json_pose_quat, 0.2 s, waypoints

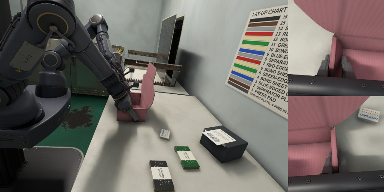R 529 -102 25, 60 2 -80, 4 -100 1, 9. L 523 89 37, 62 3 -79, 6 -100 0, 26. Base. Camera 446 -727 392, 16 91 -37, 98 -11 14
{"right": {"position": [0.529, -0.102, 0.025], "rotation": [0.004, -0.949, -0.021, -0.314], "gripper": 0.009}, "left": {"position": [0.523, 0.089, 0.037], "rotation": [0.009, -0.945, -0.026, -0.327], "gripper": 0.026}, "base": [0.000, 0.000, 0.000]}

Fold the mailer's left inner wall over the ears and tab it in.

{"right": {"position": [0.531, -0.099, 0.023], "rotation": [0.008, -0.945, -0.022, -0.327], "gripper": 0.008}, "left": {"position": [0.523, 0.097, 0.035], "rotation": [0.009, -0.945, -0.028, -0.326], "gripper": 0.019}}
